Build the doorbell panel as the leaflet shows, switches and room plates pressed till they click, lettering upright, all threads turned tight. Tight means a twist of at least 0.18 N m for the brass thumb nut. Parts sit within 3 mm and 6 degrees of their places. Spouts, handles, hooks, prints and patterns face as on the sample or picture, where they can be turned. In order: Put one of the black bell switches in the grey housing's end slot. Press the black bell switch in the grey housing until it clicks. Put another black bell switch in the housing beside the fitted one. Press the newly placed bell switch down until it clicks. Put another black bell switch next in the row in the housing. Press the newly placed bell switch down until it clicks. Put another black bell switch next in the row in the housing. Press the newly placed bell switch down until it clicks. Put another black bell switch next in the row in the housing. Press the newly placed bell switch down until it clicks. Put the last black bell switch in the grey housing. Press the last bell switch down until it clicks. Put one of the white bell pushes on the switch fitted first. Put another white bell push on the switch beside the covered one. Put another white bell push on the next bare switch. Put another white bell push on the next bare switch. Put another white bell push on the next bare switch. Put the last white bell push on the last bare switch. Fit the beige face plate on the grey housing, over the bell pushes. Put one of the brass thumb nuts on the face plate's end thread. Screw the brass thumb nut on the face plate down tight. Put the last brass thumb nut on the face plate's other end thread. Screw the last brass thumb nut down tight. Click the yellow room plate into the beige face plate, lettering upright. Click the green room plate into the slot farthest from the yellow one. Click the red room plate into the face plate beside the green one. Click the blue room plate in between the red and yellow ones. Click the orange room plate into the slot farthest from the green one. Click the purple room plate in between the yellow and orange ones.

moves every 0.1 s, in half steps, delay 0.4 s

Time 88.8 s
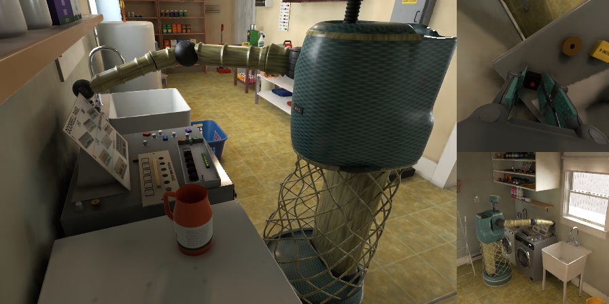C529 R339637534496599490589500455033e451548576

hold
R500498500
hold
hold
hold
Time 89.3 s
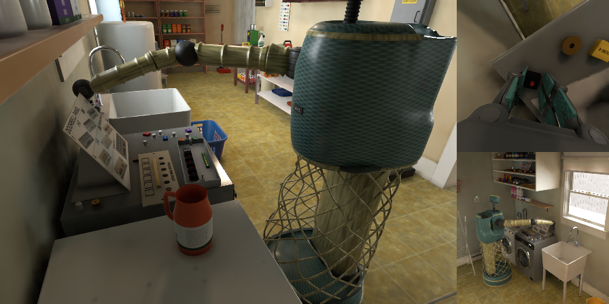C529 R340637534496599490589500455025e452548577

R502488499500502500500
R502472499500504500500
R505456509503512501500
R513448527503522501500
R528452546501528502500
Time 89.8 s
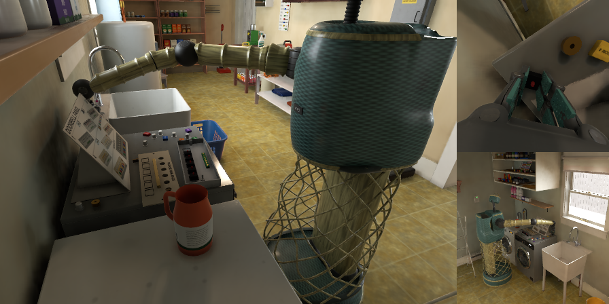C529 R339636534496599490589499455025e452547577

R543468562500526500500
R562482566500524500500
R581488562499526498500
R602490547499528498500
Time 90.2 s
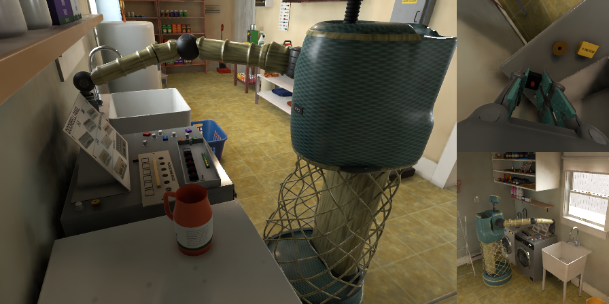C529 R341627538494599492583501444025e453541581

R615490523499532498500
R619492497499536496500
R620494475499540496500
R616496462499540498500
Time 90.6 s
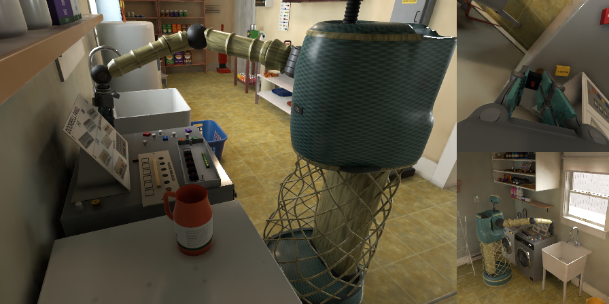C529 R357624552492599493570501429025e463532602

R612498451499538498500
R610498443499532498500
R608498439500526500500
R606498438500516500500
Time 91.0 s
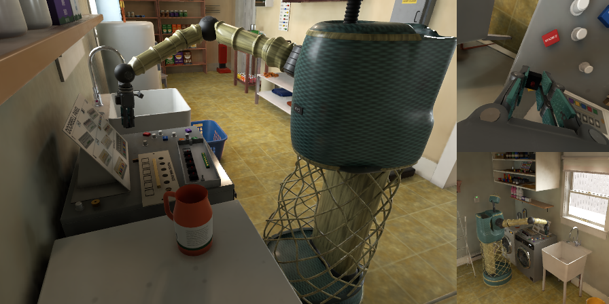C529 R385623549490599495544500410025e478522622

R605500436
R607500434
R607498435
R607498442e498490492
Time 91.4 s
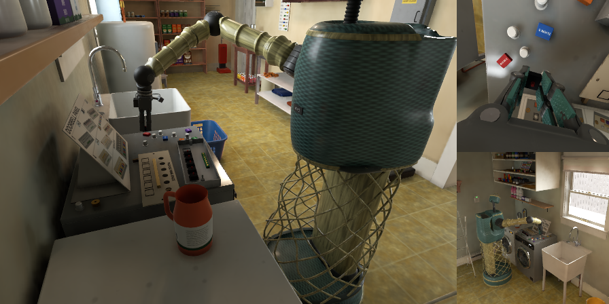C529 R409623537489599497526500403025e482517626

R611500447e497492490
R605508455e494492487
R598518464e489498485
R570530477
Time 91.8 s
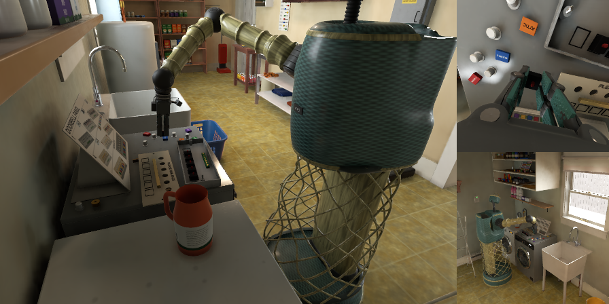C529 R430622525489599497526500403025e482514625

R534540489
R510538497
R500524500
R500510500
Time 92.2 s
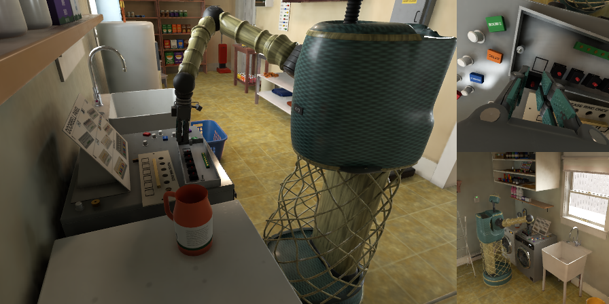C529 R452625517489599497526500403025e481513622

R501502497
hold
hold
hold
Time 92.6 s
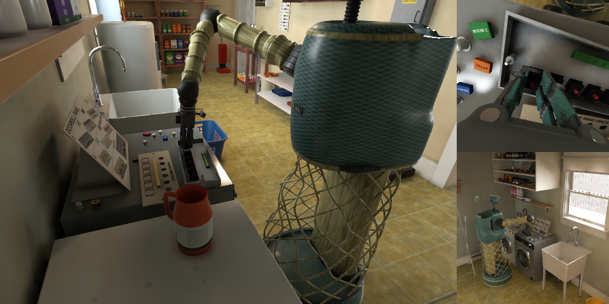C529 R454632516490599497526500403025e478515620

hold
hold
hold
R499506498
R501512497
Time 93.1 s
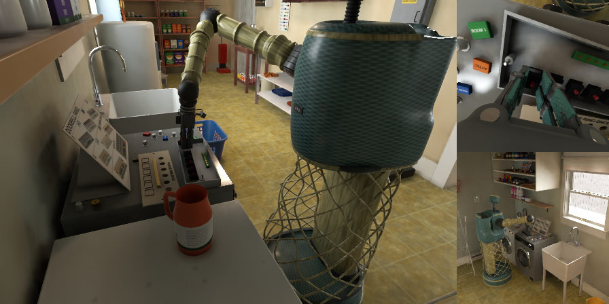C529 R454632516490599497526500403025e478515620

R501514497
R500512500
R500514500
R500518500
R500522500
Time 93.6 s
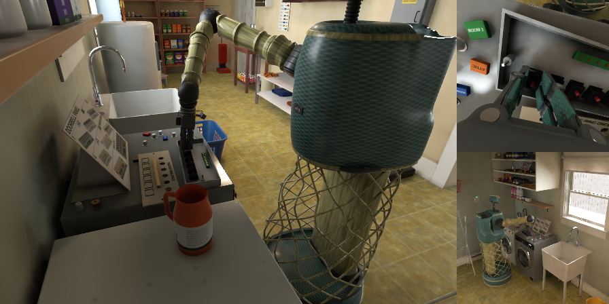C529 R454634516490599497526500403025e477516619

R500526500
R500516500
R500506500
R500504500
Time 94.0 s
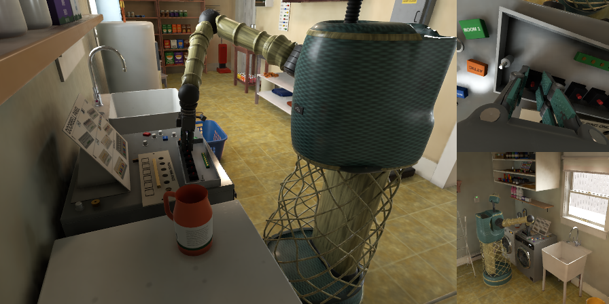C529 R454635516490599497526500403025e477517618

hold
hold
R500500500500500500510
R500496500501500497508
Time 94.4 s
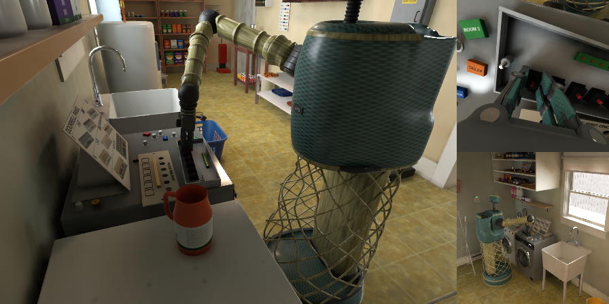C529 R454635516490599497526499403025e477516618

R500488500504500488500
R497480499506500481500
R499482496504500486500
R499488498
R502494499
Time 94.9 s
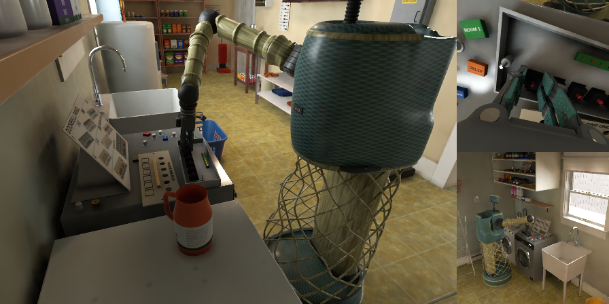C529 R454635516491600497526500403035e477516618

hold
hold
hold
hold
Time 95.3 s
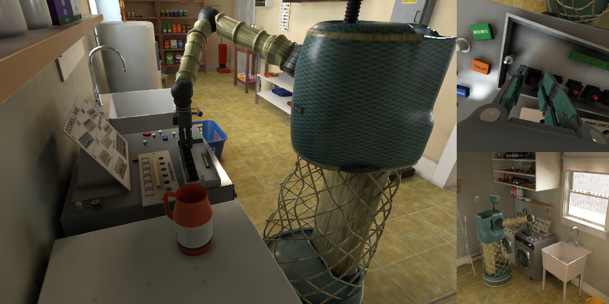C529 R454632516500600500526500403033e476514617

R500500500500500500477
hold
hold
hold
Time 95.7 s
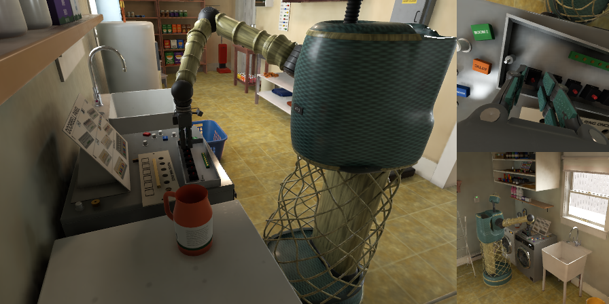C529 R454632516500600500526500403033e476514616

hold
R502504499
R502508499
R500514500
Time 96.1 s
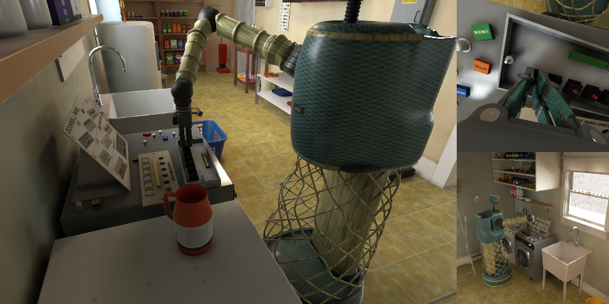C529 R454632516500600500526500403010e476514617

R500522500
R500526500
R500536500
R500538500
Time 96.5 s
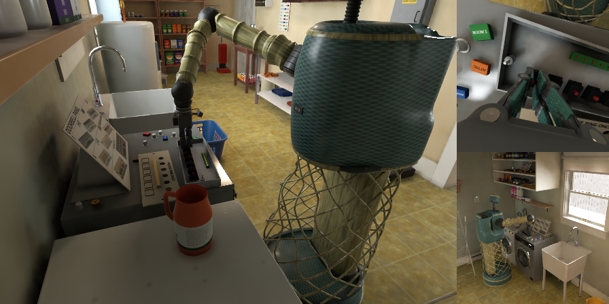C529 R454633516500600500526500403010e476514616

R500534500
R500518500
R500502500
R500500500
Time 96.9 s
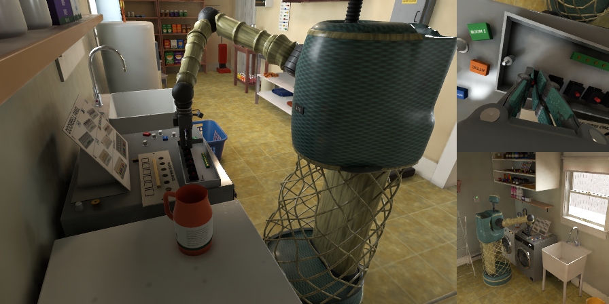C529 R454634515499600500526500403010e475515615

hold
hold
R501492502500500500523
R501484502
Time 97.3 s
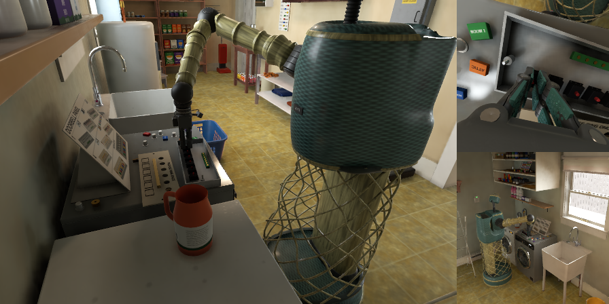C529 R454633515500600500526500403010e476515616

R500472500
R499462504500498500500e516492518
R497458537500488500500e539502548
R493462574502476499500e560516579
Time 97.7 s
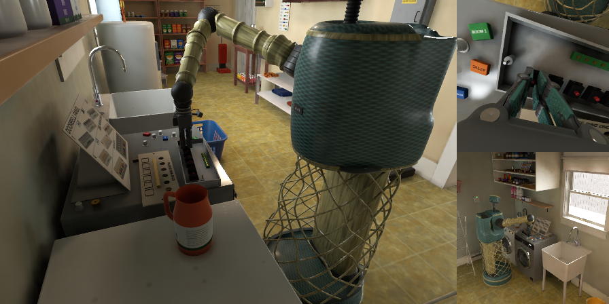C529 R454632516500600500526500403018e476514616

R488476605500460500500e578530597
R486494618500448500500e585546600
R488506611502448499500e580558590
R490514598502458499500
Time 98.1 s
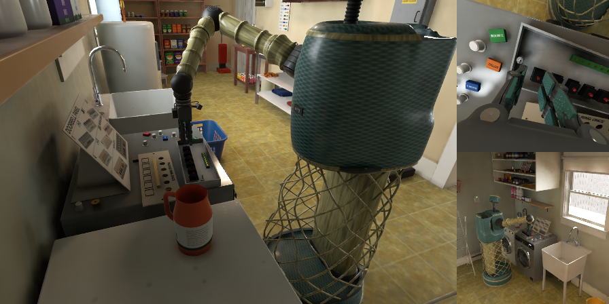C529 R453625521500600500532500405033e481513622

R492528566502472499500
R495536531502486499500
R499530511504494499500
R501516502
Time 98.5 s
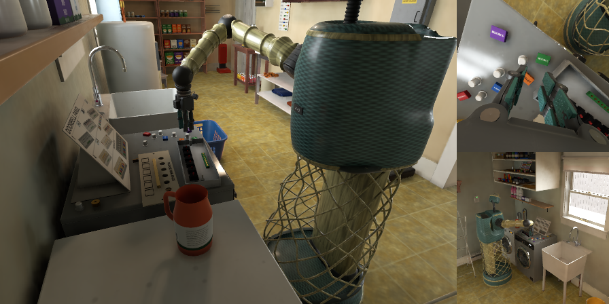C529 R451624545500600499563499423033e499523644

R501504497501500502500
hold
hold
R499500498
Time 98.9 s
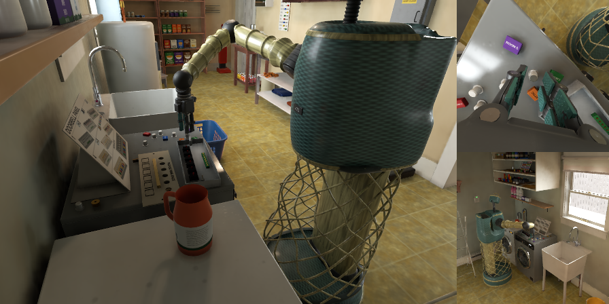C529 R450630552501600500571499429033e504529649

hold
hold
hold
R501508496500500500496
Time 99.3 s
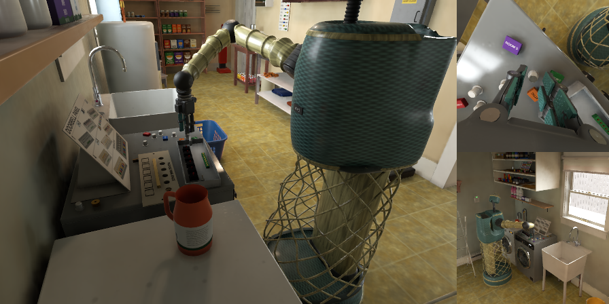C529 R450630552500600500571500429033e504529649

R501516496
R501520496
R501522497
R502516499
R500510500
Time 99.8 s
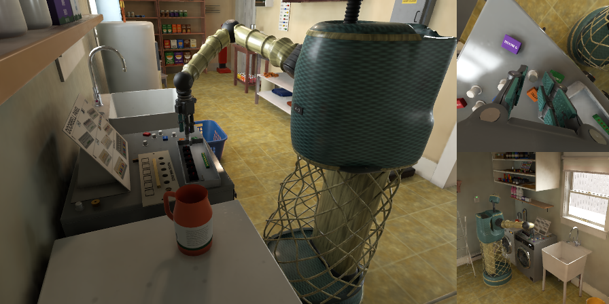C529 R450632551500600500571500429029e503529649

hold
hold
hold
R502500499500500500471
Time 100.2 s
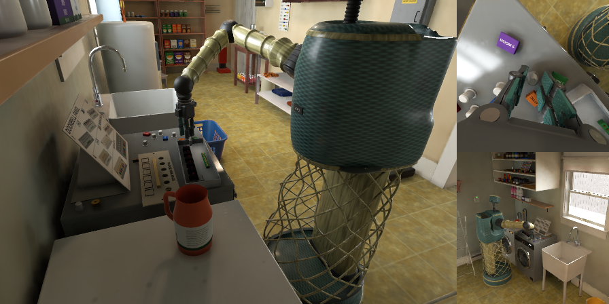C529 R450636551500600500571500429029e501529647

hold
hold
hold
hold
hold
